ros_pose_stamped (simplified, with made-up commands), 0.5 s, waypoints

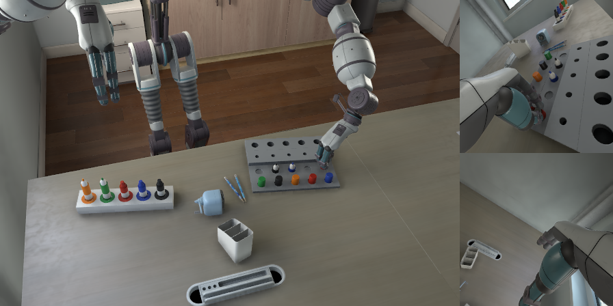R 731 -338 1367, 0 0 -100, 99 -17 0, 119, tips 21 -14 152, 30 130 154, 6 130 155. L 712 360 794, 2 -7 -100, -39 92 -7, 5, tips 22 -47 153, 35 -71 154, 7 -74 156. Camera 1579 -429 1932, -65 30 -70, 41 91 1
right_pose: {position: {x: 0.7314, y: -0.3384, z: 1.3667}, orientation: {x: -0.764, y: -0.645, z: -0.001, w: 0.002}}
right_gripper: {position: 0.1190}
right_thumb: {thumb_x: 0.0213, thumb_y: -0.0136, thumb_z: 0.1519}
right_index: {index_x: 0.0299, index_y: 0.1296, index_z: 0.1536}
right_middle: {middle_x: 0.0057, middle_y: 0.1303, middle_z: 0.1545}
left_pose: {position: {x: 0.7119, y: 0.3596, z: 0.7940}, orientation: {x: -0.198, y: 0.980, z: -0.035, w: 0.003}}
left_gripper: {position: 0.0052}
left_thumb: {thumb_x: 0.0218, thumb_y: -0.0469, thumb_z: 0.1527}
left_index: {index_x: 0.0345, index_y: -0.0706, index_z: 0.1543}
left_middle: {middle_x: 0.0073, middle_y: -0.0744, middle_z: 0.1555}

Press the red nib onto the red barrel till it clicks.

right_pose: {position: {x: 0.7309, y: -0.3382, z: 1.3675}, orientation: {x: -0.764, y: -0.645, z: -0.001, w: 0.001}}
left_pose: {position: {x: 0.7001, y: 0.2951, z: 0.8715}, orientation: {x: -0.198, y: 0.979, z: -0.035, w: 0.003}}
left_gripper: {position: 0.0000}
left_thumb: {thumb_x: 0.0249, thumb_y: -0.0715, thumb_z: 0.1433}
left_index: {index_x: 0.0314, index_y: -0.0586, index_z: 0.1494}
left_middle: {middle_x: 0.0082, middle_y: -0.0573, middle_z: 0.1471}
